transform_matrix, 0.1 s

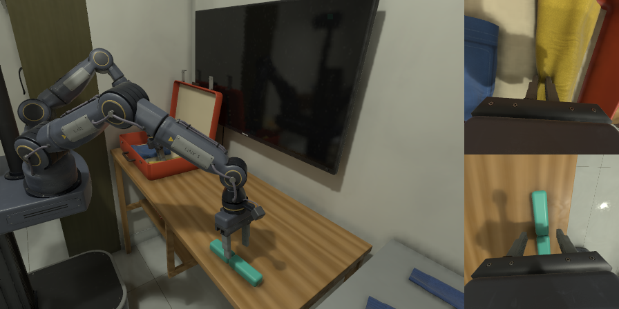R 434 -672 67, 2 -14 -99, -99 -13 0, 61. L 524 57 29, 18 -19 -97, 8 -98 21, 14. Base. Camera 64 -1089 581, 57 72 -39, 80 -60 6
right matrix: 0.127 -0.992 0.015 0.434 -0.982 -0.128 -0.140 -0.672 0.141 0.003 -0.990 0.067; gripper: 0.061
left matrix: 0.981 0.075 0.177 0.524 0.110 -0.975 -0.193 0.057 0.159 0.209 -0.965 0.029; gripper: 0.014
base: 0.000 0.000 0.000

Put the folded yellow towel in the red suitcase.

left matrix: 0.981 0.076 0.178 0.524 0.110 -0.975 -0.192 0.055 0.159 0.208 -0.965 0.028; gripper: 0.009
